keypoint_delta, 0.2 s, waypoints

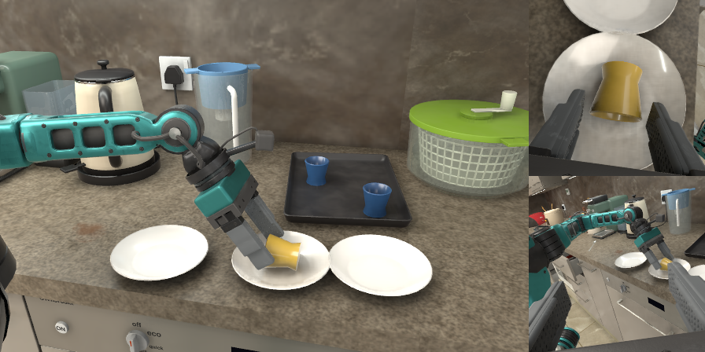R 162 146 127, -63 7 77, 77 4 63, 94. L 0 358 534, 56 82 -13, -23 0 -97, 61. Camera 1318, -1 42 91, 100 1 0

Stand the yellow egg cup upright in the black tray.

L503507500500500499500500499
